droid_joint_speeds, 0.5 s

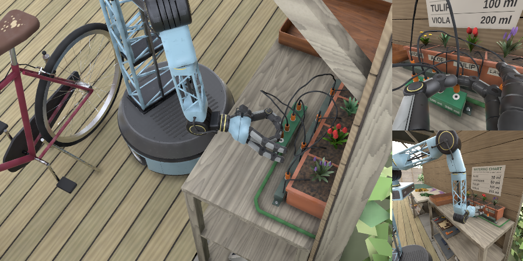R joints 29 68 5 110 -71 -79 91, 754 -30 100, 72 69 -10, 69 -72 0, 0, tips 0 -12 159, 30 94 176, 0 7 162, -30 95 176. Torso joints 597. Camera 1364 -739 1506, -47 29 -83, 62 78 -8

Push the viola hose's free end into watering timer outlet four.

[0.00, 0.01, 0.00, -0.01, 0.00, 0.00, 0.00, 1.00, 0.000, -0.018, 0.014, 0.000, -0.010, 0.004, 0.000, 0.026, 0.026, 0.000, -0.009, 0.005, 0.000]
